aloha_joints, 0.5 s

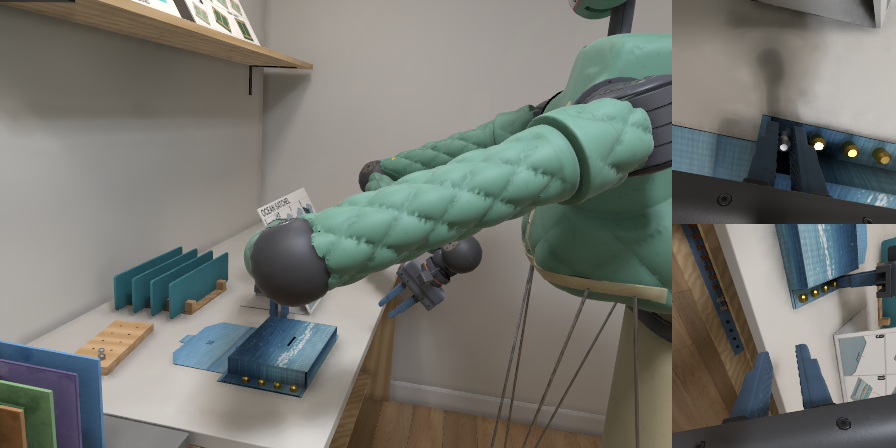R joints 70 25 -119 140 11 -108 32, 448 -21 84, 71 -3 -71, 71 -3 71, 24. L joints 67 27 -92 99 67 -81 -18, 705 -8 18, 0 0 -100, -100 4 0, 13. Torso joints 768. Base. Camera 357 1085 517, 19 -96 -22, -98 -21 5
[1.171, 0.472, -1.606, 1.731, 1.169, -1.415, -0.313, 0.11, 1.214, 0.438, -2.081, 2.445, 0.192, -1.891, 0.553, 0.21, 0.768, 0.000, 0.000, 0.000]

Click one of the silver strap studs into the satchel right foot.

[1.170, 0.472, -1.606, 1.730, 1.170, -1.415, -0.314, 0.25, 1.214, 0.438, -2.080, 2.446, 0.192, -1.892, 0.553, 0.21, 0.768, 0.000, 0.000, 0.000]
